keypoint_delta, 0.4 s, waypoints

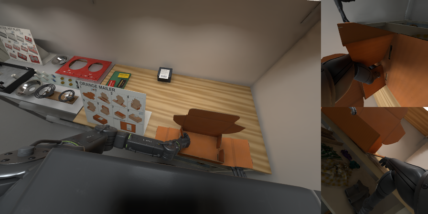R 399 724 -11, -1 89 46, -2 -46 89, 81, tips 13 -31 89, 18 110 90, 4 109 92, -11 111 88, -26 105 71. L 142 678 200, 10 62 78, -95 -17 26, 0, tips 15 -34 103, 17 -44 106, 3 -40 103, -10 -35 101, -23 -40 92. Base. Head 8 58. Camera 1566, 0 85 53, 100 0 0

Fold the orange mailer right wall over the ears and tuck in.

R494456517498501478465516481t500501500i499501500m500503498r500499500l500501499 L500508500494499502503501500t505462472i497527484m501507495r502502498l500500500 B500500500
